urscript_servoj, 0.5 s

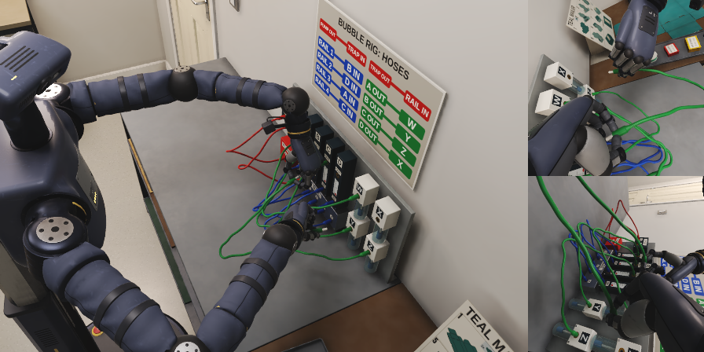R joints 78 59 -85 104 84 -29 -63, 616 -191 244, 73 0 -69, 0 100 -1, 0, tips 16 37 124, 16 57 125, 7 45 63, -11 43 56, -22 42 51. L joints 89 5 -83 48 101 -76 -20, 619 -37 268, -24 15 -96, -40 89 24, 0, tips 18 -36 106, 19 -56 108, 7 -45 63, -11 -43 56, -22 -42 51. Torso joints 794. Base. Camera 273 -830 1157, 22 67 -71, 95 -31 0
servoj([1.3547, 1.0359, -1.4915, 1.8202, 1.4648, -0.5075, -1.0927]) # right
rq_move(255) # right
set_thumb([0.016, 0.037, 0.124]) # right
set_index([0.016, 0.057, 0.125]) # right
set_middle([0.007, 0.045, 0.063]) # right
set_ring([-0.011, 0.043, 0.056]) # right
set_little([-0.022, 0.042, 0.051]) # right
servoj([1.5618, 0.0808, -1.4494, 0.8460, 1.7631, -1.3301, -0.3405]) # left
rq_move(255) # left
set_thumb([0.018, -0.036, 0.106]) # left
set_index([0.019, -0.056, 0.108]) # left
set_middle([0.007, -0.045, 0.063]) # left
set_ring([-0.011, -0.043, 0.056]) # left
set_little([-0.022, -0.042, 0.051]) # left
set_torso([0.794])
set_base([0.000, 0.000, 0.0000])

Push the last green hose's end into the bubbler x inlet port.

servoj([1.3024, 0.8302, -1.3141, 1.3180, 1.9676, -0.7258, -1.7849]) # right
set_thumb([0.019, 0.064, 0.113]) # right
set_index([0.021, 0.030, 0.112]) # right
set_middle([0.007, 0.045, 0.062]) # right
set_ring([-0.010, 0.043, 0.056]) # right
set_little([-0.021, 0.041, 0.051]) # right
servoj([1.5774, -0.0029, -1.4511, 0.6967, 1.7521, -1.3455, -0.3511]) # left
set_thumb([0.020, -0.050, 0.098]) # left
set_index([0.022, -0.043, 0.099]) # left
set_base([0.000, 0.000, -0.0002])
